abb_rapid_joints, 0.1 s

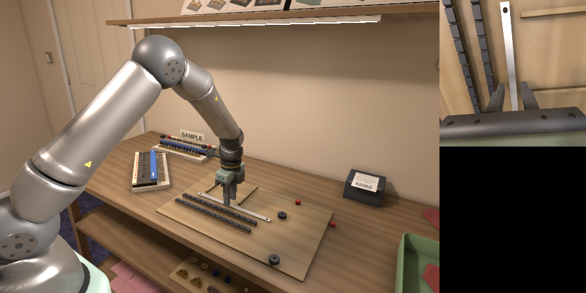R joints 24 41 18 98 -17 44 -88, 572 -106 840, 0 0 -100, 100 0 0, 29. Torso joints 487. Base. Camera -76 -494 1343, 77 51 -38, 55 -83 0
MoveAbsJ [24.4,41.3,18.0,97.9,-17.2,43.6,-88.1], vmax, fine, tool0;
g_MoveTo 29.1;
Set_torso [486.9];
Set_base [0.0,0.0,0.0];

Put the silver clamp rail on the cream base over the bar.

MoveAbsJ [23.9,42.6,17.6,98.1,-17.7,42.0,-87.5], vmax, fine, tool0;
Set_base [0.0,-0.2,0.0];
